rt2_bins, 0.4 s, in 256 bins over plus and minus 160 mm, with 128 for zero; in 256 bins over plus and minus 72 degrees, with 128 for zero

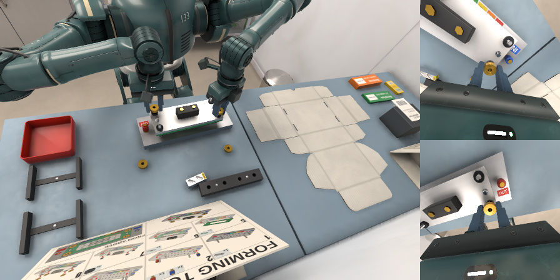R 343 -127 940, -1 1 -100, -18 -98 0, 26. L 419 63 940, -1 0 -100, -31 95 0, 26. Base. Camera 769 -237 1440, -43 36 -83, 45 88 16

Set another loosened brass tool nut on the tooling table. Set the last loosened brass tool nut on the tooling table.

0 128 128 130 128 127 214 220 128 128 129 128 127 215 221 128 128 128
